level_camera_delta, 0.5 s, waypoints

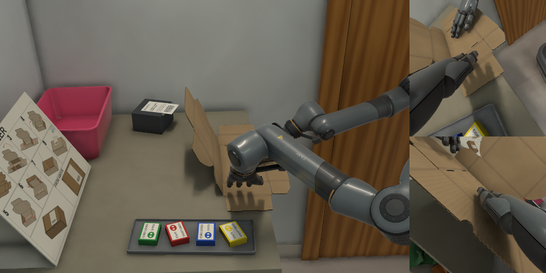R 172 833 1252, -25 97 -4, -95 -26 -20, 29, tips 58 103 74, 33 143 97, 6 154 100, -22 144 98. L 92 765 960, 1 98 -20, 5 -20 -98, 28, tips 58 -103 74, 33 -142 96, 6 -153 101, -22 -144 97. Base. Camera 1577, -1 50 87, 100 3 0

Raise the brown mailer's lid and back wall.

R509525499502499487484t500500500i499492508m500474522r501496504 L498547503500500500490i500500500m500500500r500500500 B500500500
